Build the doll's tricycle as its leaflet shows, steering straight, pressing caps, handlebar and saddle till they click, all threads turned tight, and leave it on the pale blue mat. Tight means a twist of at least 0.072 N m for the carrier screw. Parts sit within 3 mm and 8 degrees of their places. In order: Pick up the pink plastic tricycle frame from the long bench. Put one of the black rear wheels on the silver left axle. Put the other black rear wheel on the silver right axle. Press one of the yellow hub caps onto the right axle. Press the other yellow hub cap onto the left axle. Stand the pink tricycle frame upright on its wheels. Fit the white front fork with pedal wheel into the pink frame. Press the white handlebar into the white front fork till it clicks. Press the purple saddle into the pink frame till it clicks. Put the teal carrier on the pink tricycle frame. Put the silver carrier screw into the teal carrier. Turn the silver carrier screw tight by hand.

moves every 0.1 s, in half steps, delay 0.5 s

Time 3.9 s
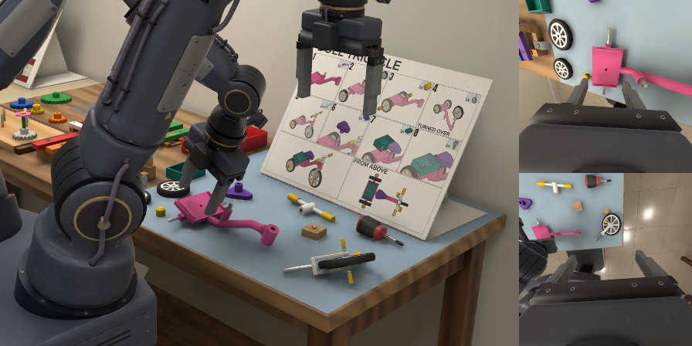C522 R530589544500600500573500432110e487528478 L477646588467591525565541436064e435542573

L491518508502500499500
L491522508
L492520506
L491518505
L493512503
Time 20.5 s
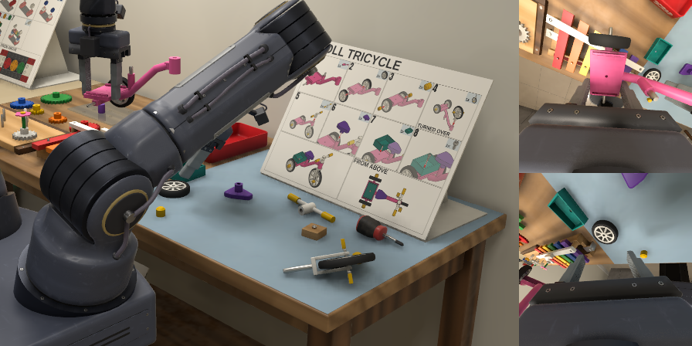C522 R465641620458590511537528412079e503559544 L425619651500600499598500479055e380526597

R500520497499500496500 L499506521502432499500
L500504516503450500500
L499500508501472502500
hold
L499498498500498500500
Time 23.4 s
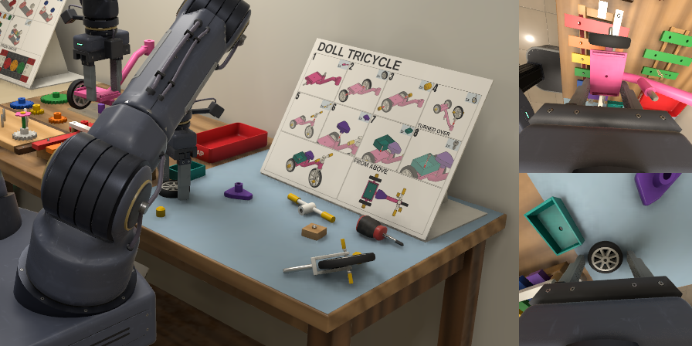C522 R463657624500600500550500413068e484561559 L424622663500600500562500579055e390529601

R500484497 L507494489
R500470497 L516490482
R503456495503502507500 L529484472
R507448492507506518500 L538480462
R513452484511512532500 L546476455
R518458481515518547500 L548476451
R524466478518522557500 L549476453
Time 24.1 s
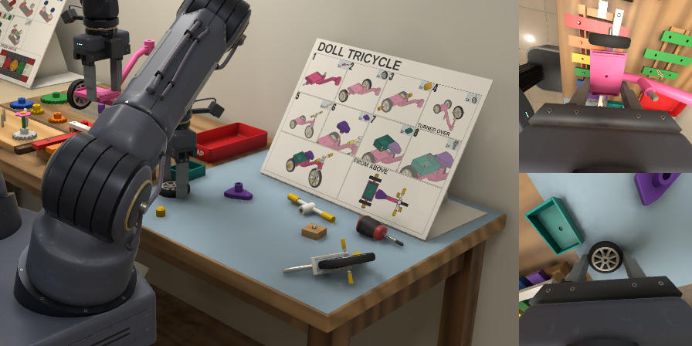C522 R463655624500600500550500413063e484559558 L425622662500600500562500579055e390528600

R525470477520522563500e617540416 L549476453
R527468476521522565500 L549478453
R528466477521522565500 L548486451
R528466477520522563500 L546498452
R531464478519522565500 L548506454
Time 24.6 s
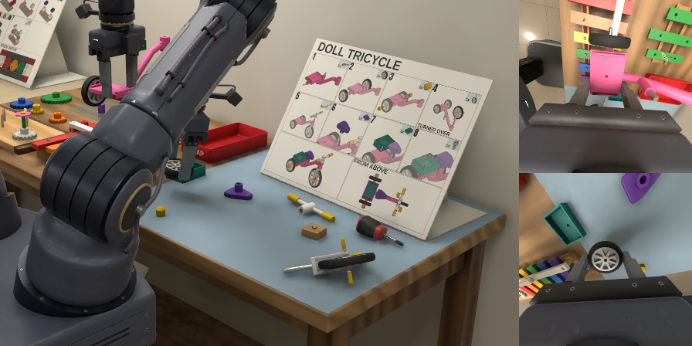C522 R466644621473596510538520410063e501556543 L436617651500600500562500579055e391526595

R531462478520522563500 L546514455
R534462478521522565500e555618412 L546518455
R534462478520522563500e542626418 L548520454
R531464481519520559500 L548520454
R517470492516516546500 L545520454
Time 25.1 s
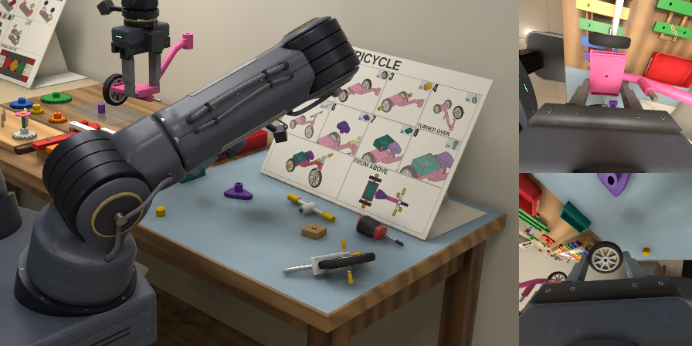C522 R474636615431562536498549413063e527574519 L449614639500600500562500579055e396525591

R503480500511512532500 L541518459
R489490506505506516500 L530512471
R486496508502502506500 L519508479
R488498507
L500500497
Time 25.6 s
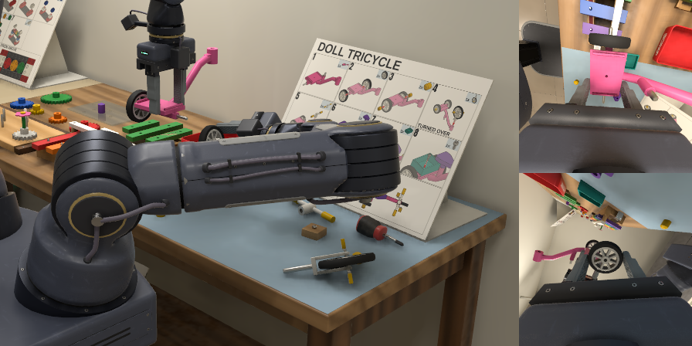C522 R483626610420511558454550427063e536602500 L462620627500600500561500579055e404526588

hold
hold
hold
hold
R497500500 L496498501
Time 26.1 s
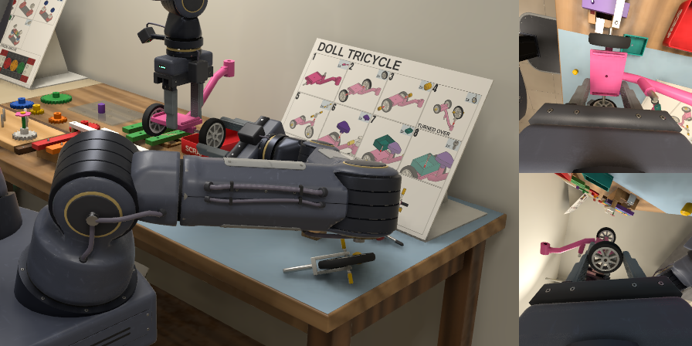C522 R481624612421500562446547431063e536607500 L469622621500600500562500579055e408527587

hold
hold
R497498500
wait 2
R496498501
R493498501
R491496502
R491496502501500502500
R493498503
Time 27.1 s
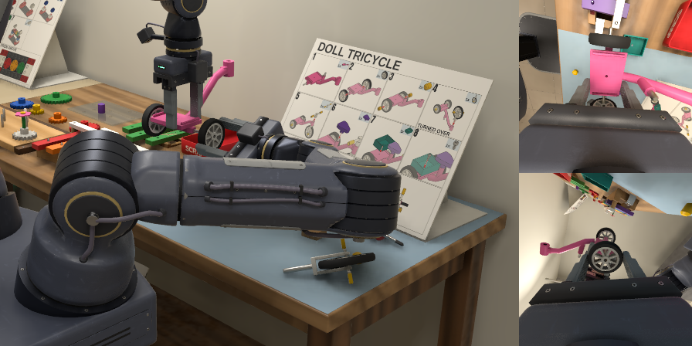C522 R481624612421500562446547430063e536607500 L468622622500600500562500579055e408527587

R494498502
R494498502
R491498505
R489500506
R489498506
